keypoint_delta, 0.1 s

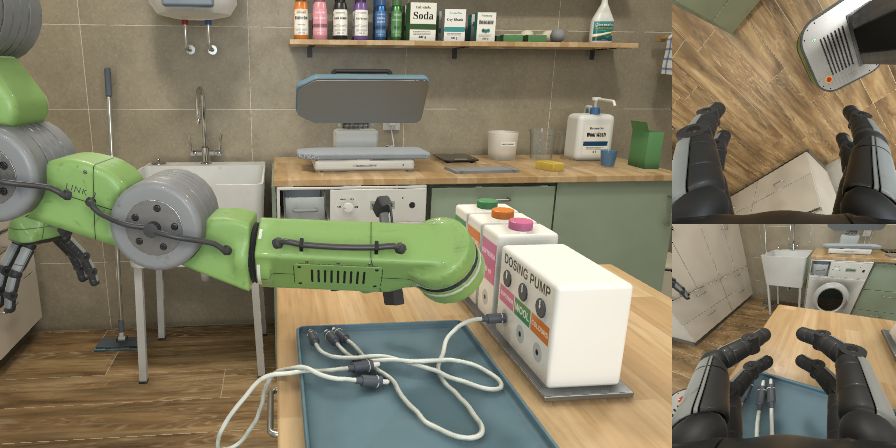R 27 285 820, -37 34 87, 92 -1 39, 27, tips 18 -22 147, 18 22 146, -18 21 147, -18 -22 147. L -496 365 928, 0 100 0, -58 0 -81, 126, tips 18 74 147, 18 -74 147, -18 -74 147, -18 74 147. Base. Camera 400, 0 26 97, 100 -1 0

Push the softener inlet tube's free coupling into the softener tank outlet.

R501528483482501486469502491t500501500i500500500m500500500r500499500 L500500500500500500500500500 B500500500
